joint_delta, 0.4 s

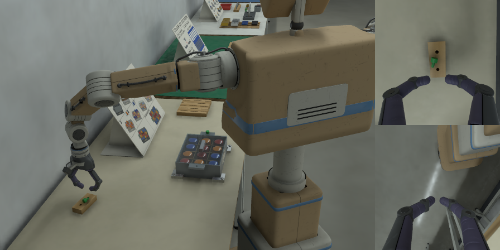R joints 89 54 -122 128 -63 -20 82, 249 -321 96, 0 1 -100, 21 98 1, 8, tips 0 -13 146, 0 12 146. L joints 78 78 -119 66 -50 13 -49, 248 651 55, 0 0 -100, 68 73 0, 26, tips 0 22 130, 0 -21 131. Torso joints 596. Base. Camera -1034 675 933, 85 -27 -46, -32 -95 -4

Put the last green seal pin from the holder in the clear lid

R500500500501500500501501i500500500 L477518488465550584402501t500499500i500501500 B500500500
